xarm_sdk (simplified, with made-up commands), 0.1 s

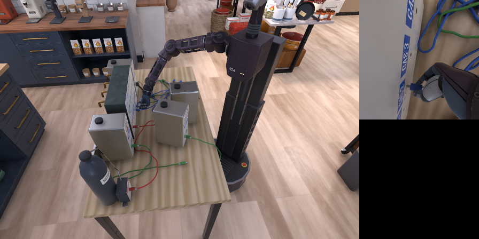R 513 -461 931, 92 23 -32, -29 -16 -94, 1, tips 9 31 104, 13 52 106, 6 38 52, -8 36 47, -18 36 42. Base. Camera 1029 423 1830, -51 -49 -71, -69 72 0
arm.set_servo_cartesian([512.9, -461.5, 930.9, -109.0, -4.7, -74.2])
arm.set_gripper_position(15)
arm.move_thumb(9.1, 30.9, 103.6)
arm.move_index(13.0, 52.1, 106.0)
arm.move_middle(5.6, 37.8, 52.1)
arm.move_ring(-8.3, 36.2, 46.8)
arm.move_little(-18.5, 35.6, 42.2)
base.move(0.0, 0.0, 0.0)

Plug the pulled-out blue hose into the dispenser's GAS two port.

arm.set_servo_cartesian([514.6, -459.9, 934.1, -108.8, -4.9, -74.4])
arm.set_gripper_position(0)
arm.move_thumb(15.7, 59.3, 89.7)
arm.move_index(19.1, 20.1, 89.0)
arm.move_middle(5.6, 37.9, 52.1)
arm.move_ring(-8.5, 35.5, 46.5)
arm.move_little(-18.2, 35.6, 42.1)
base.move(0.1, -0.1, 0.0)
